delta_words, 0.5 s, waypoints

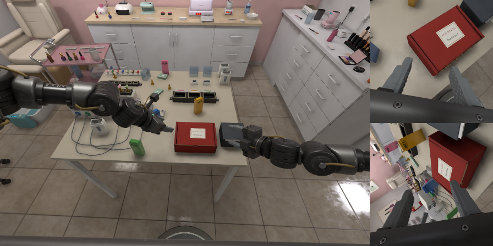R 194 540 377, -51 52 68, 11 83 -55, 60. L -81 535 426, 48 78 39, 64 0 -77, 60. Base. Camera 741, 0 78 63, 100 0 0

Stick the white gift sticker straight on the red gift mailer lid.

R right 1 down 1 away 1 tipaway 0 L down 1 away 1 tipaway 0
